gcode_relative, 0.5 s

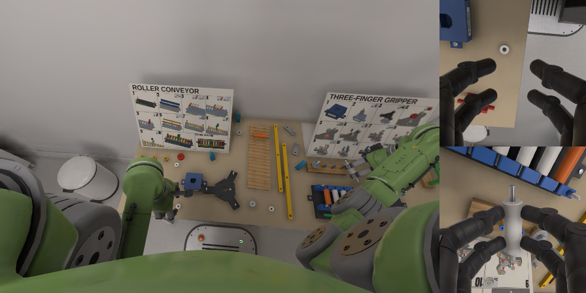R 402 -494 119, 1 25 -97, -42 88 22, 13, tips 19 -14 146, 18 15 146, -18 15 146, -18 -15 146. L 216 179 161, 0 0 -100, -100 -6 0, 33, tips 18 25 146, 18 -25 147, -18 -25 147, -18 25 147. Base. Camera 96 4 813, 47 4 -88, 8 -100 0

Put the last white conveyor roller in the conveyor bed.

T1 G91 G1 X-74.0 Y-105.7 Z-27.7 A3.4 B6.5 C-18.9 S0.1
T2 G91 G1 X-0.1 Y-0.4 Z0.1 A0.0 B0.0 C0.0 S33.3
